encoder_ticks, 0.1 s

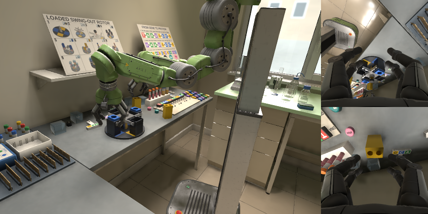R joints -21 -4 55 49 18 -107 -2, 570 -84 135, 28 -19 -94, 56 83 0, 64, tips 19 -40 146, 18 40 146, -18 40 147, -18 -40 146. L joints 48 -6 61 53 75 -150 -141, 403 470 185, 9 -22 -97, 94 35 1, 58, tips 18 37 146, 18 -37 147, -18 -37 146, -18 36 146. Torso joints 816. Base. Camera -12 1083 527, 31 -88 -35, -93 -35 7
1808,2002,2670,2608,2250,831,2025,64,19,-40,146,18,40,146,-18,40,147,-18,-40,146,2591,1979,2747,2650,2905,345,448,58,18,37,146,18,-37,147,-18,-37,146,-18,36,146,816,0,0,2048

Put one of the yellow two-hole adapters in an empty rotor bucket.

1808,2004,2668,2607,2245,831,2025,64,19,-40,146,18,40,146,-18,39,147,-18,-40,146,2591,1979,2747,2650,2905,345,447,58,18,37,146,18,-37,147,-18,-37,146,-18,37,146,816,0,0,2048
